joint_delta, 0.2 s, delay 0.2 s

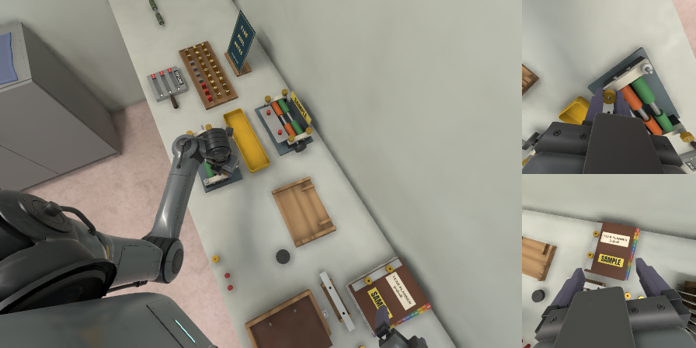R joints -34 -7 24 135 -43 -61 24, 331 -299 202, 57 0 -82, 0 -100 0, 94. L joints 0 -6 34 95 -68 -95 -131, 368 349 78, 0 1 -100, -27 96 0, 22. Torso joints 595. Base. Head 42 69. Camera 202 37 903, 27 24 -93, 66 -75 0

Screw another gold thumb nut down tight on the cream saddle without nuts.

R500500500500501500499500 L495498495508528499542515 B500500500
